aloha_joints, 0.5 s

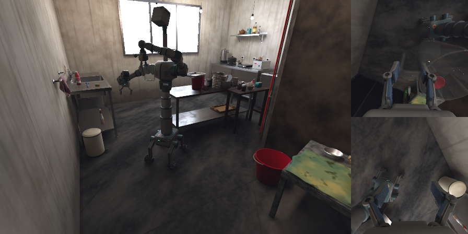R joints 45 55 -36 126 68 -103 32, 435 -258 1020, 24 8 -97, 35 -94 1, 96. L joints 122 12 -87 74 -64 106 146, 472 17 1298, 2 0 -100, -98 18 -2, 48. Torso joints 410. Base. Camera 1847 919 1537, -84 -36 -40, -39 92 0
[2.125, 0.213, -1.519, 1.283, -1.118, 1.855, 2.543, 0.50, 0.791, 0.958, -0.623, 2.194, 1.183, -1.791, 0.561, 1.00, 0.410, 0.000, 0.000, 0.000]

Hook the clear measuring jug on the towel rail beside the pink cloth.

[2.126, 0.214, -1.518, 1.285, -1.115, 1.857, 2.545, 0.41, 0.790, 0.958, -0.622, 2.197, 1.184, -1.793, 0.563, 1.00, 0.410, 0.032, -0.142, -0.146]
